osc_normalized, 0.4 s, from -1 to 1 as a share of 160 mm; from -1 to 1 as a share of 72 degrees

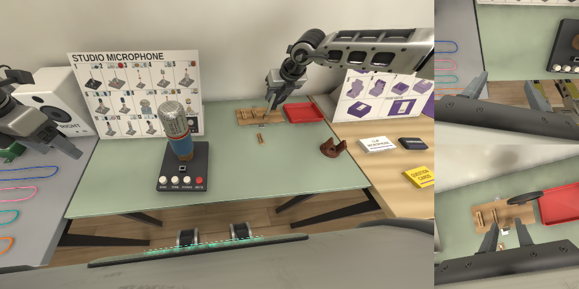R 558 -273 123, 34 0 -94, -1 -100 0, 34. L 330 340 191, 0 0 -100, -26 -97 0, 76. Base. Head -6 55. Camera 112 -8 475, 57 -6 -82, -10 -99 0

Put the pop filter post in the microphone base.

[0.001, 0.000, -0.009, 0.000, 0.000, 0.000, 0.99, 0.000, 0.000, 0.000, 0.000, 0.000, 0.000, -0.37, 0.000, 0.000, 0.000, 0.000, 0.000]
